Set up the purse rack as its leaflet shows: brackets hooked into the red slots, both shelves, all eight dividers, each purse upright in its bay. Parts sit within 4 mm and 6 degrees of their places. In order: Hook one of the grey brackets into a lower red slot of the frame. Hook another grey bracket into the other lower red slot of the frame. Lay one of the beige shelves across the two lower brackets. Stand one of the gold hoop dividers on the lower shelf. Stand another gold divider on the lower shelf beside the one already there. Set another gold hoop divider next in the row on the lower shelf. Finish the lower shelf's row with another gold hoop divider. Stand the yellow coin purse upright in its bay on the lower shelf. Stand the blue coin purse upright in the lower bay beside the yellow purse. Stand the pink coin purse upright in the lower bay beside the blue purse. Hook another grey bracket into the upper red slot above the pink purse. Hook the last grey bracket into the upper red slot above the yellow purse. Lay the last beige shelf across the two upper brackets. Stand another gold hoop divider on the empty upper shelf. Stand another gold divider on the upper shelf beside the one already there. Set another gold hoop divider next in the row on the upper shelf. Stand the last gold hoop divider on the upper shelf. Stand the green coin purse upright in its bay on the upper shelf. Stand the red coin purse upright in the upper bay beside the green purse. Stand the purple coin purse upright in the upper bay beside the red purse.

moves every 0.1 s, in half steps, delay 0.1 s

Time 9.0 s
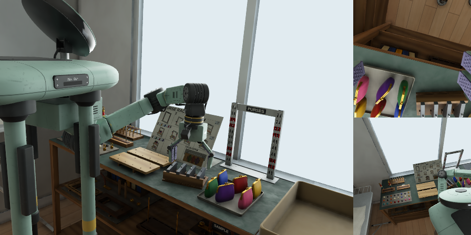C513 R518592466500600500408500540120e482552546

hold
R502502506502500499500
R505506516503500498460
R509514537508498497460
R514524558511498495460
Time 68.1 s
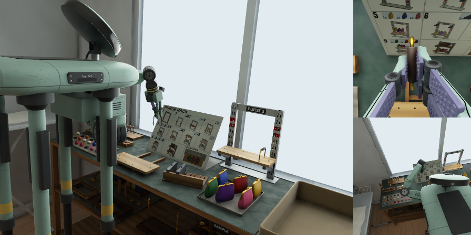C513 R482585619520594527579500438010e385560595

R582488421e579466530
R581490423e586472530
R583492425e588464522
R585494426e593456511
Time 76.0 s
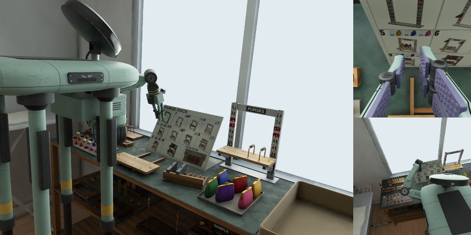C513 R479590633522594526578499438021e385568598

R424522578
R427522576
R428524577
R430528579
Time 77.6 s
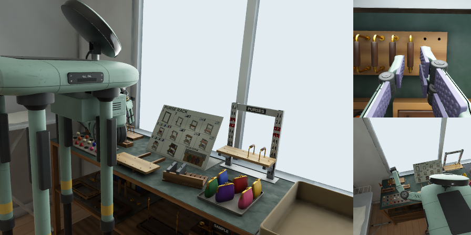C513 R428614695521594526579500438021e383582598

hold
hold
hold
hold
R501508502
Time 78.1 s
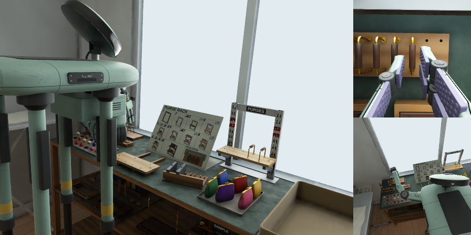C513 R428614695521594527579500438021e384582599

R505518504
R506534506501502497500e501528502
R506544506
R503546505
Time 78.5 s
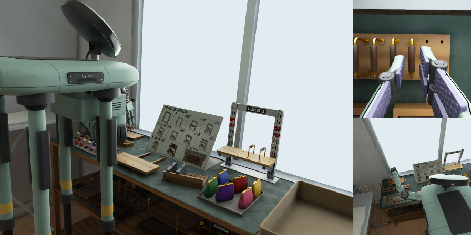C513 R429618696521594527578500438021e384585599

R501542502
R500532500
R500520500
R500508500
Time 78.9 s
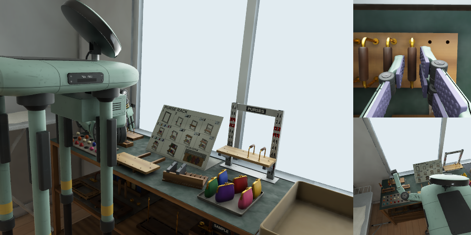C513 R430627697522594527578499438021e384590598

hold
R500500500500500500479
hold
hold
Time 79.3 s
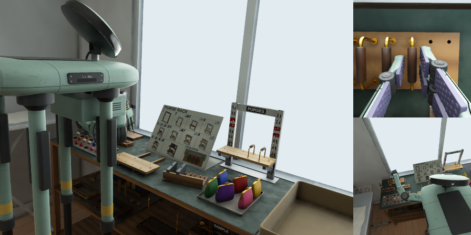C513 R430628697522594527578499438021e384590598

hold
hold
hold
hold
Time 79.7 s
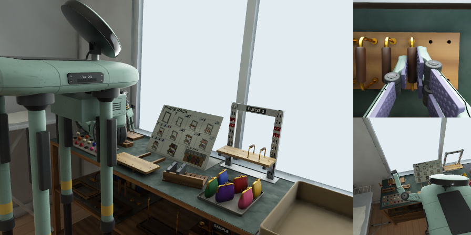C513 R430628697522594527578499438010e384591598

hold
hold
hold
R500496500
R500492500
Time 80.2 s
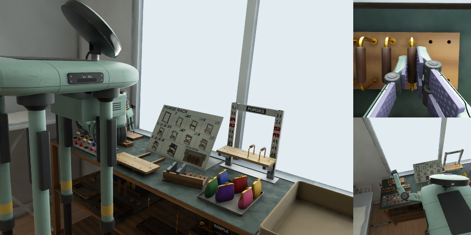C513 R430628697522594527578499438010e384590598

R500484500
R499474498
R501458494
R505446490
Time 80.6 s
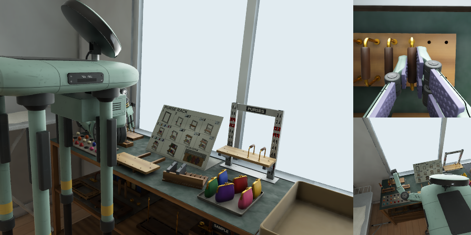C513 R430624697522594527578499438010e384589599

R513436472
R520434454
R530438435
R539444420
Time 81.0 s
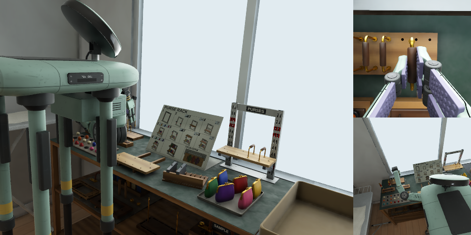C513 R433610689522594527578500438010e382583597

R543452412
R547456410
R549460411e483492485
R551464410
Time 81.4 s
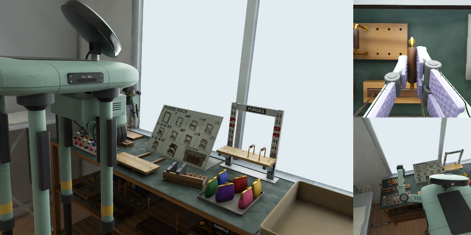C513 R443600671521594528578500438010e375579592

R555466408
R557470411
R559472411
R562472412
